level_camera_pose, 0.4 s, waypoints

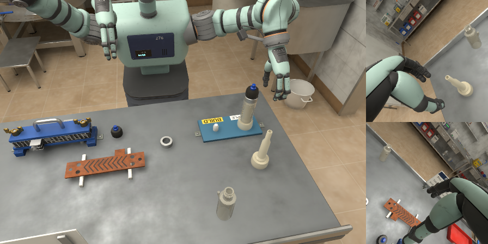R -190 349 616, 0 100 0, 11 0 -99, 81, tips 13 -10 103, 18 89 104, 3 90 105. L 236 450 547, 0 100 1, -29 -1 96, 47, tips 13 -10 105, 18 -70 106, 4 -70 105. Base. Camera 711, -1 72 69, 100 1 0
R453587404500600500511500401081t500500500i500500500m500500500 L559613387500600501471499596047t500500500i500500500m500500500 B500500500

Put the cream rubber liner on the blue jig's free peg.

R452587404 L560632371500600500459500591048t500501500
